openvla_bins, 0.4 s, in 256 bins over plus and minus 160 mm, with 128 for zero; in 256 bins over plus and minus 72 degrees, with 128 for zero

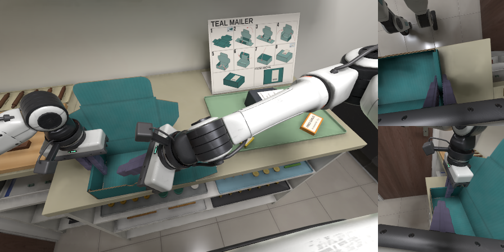R -162 111 417, -76 34 56, 11 -77 63, 0. L -273 137 515, 0 64 77, -98 15 -12, 9. Base. Head -12 50. Camera 1345, 0 -64 -77

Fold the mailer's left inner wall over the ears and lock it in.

63 140 130 127 120 129 1 128 128 128 128 128 128 18 128 128 128 128 128
